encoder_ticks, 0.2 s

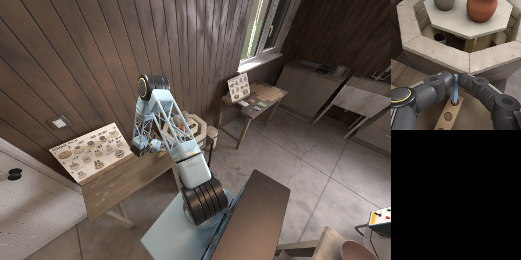R joints 26 60 25 117 72 -72 76, 643 -253 150, 16 -79 -60, -98 -19 -1, 4, tips 0 -15 176, 30 116 164, 0 12 178, -30 120 161. Torso joints 679. Base. Head -52 46. Camera -10 140 1032, 42 -55 -72, -79 -61 0
2341,2728,2337,3377,2871,1232,2912,4,0,-15,176,30,116,164,0,12,178,-30,120,161,679,0,0,2048,1453,2571

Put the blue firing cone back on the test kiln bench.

2243,2810,2306,3352,2843,1107,2989,0,0,-13,175,30,116,164,0,8,177,-30,120,161,678,0,0,2048,1453,2571
